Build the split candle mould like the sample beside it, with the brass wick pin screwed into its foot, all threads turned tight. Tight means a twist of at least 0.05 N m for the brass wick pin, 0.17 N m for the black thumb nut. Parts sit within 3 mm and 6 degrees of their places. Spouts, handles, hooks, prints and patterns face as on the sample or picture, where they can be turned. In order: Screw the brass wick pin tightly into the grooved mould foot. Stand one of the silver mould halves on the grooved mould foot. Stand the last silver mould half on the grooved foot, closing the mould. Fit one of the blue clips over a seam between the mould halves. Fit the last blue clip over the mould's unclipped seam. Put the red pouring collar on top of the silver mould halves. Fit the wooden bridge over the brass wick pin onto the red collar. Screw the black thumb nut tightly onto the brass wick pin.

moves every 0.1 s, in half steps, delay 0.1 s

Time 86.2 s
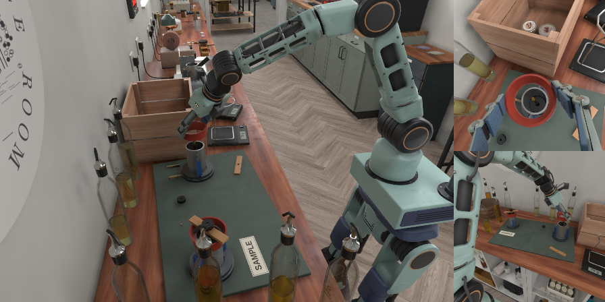C534 R471621476458581540570500572085e582535444

hold
hold
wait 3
R501498499
hold
hold
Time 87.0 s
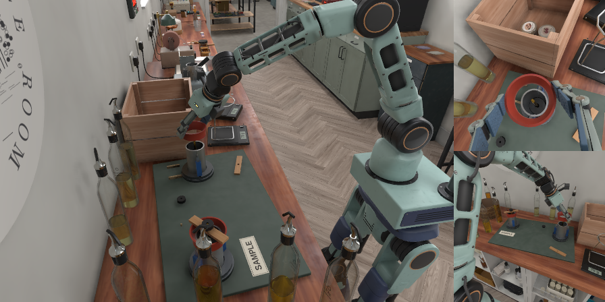C534 R471621476458581541570501572085e582534444

hold
R500514500
R499528501
R500542503
R500548503
R501544501
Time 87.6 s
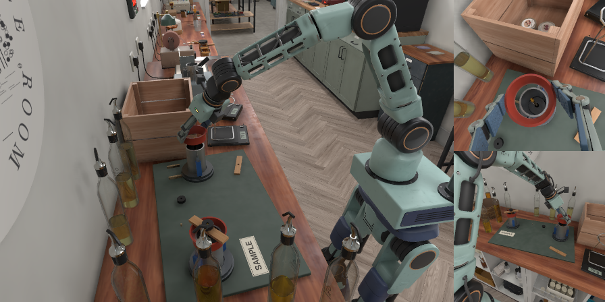C534 R471628476458581541570500572085e579536443

R500534500
R500524497
R501518499
R500510500
R500502500
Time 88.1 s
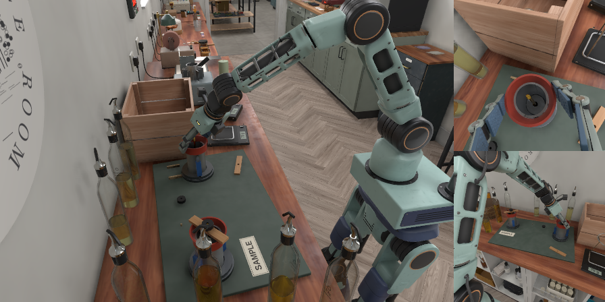C534 R471636476458581541570501572085e576538442

hold
hold
R500502500499500499540
R500502500499500499540
R499500501499502501540
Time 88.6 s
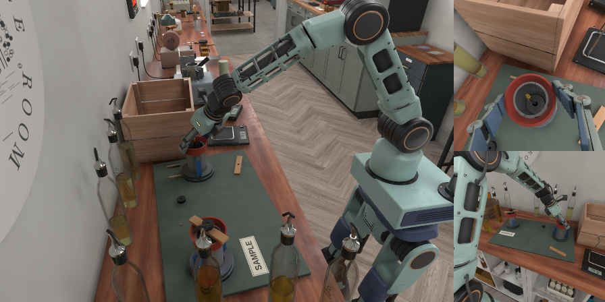C534 R471636476458582540570500572097e576538442

R500498500499500501536
R500500500500500500500
R500500500
hold
hold
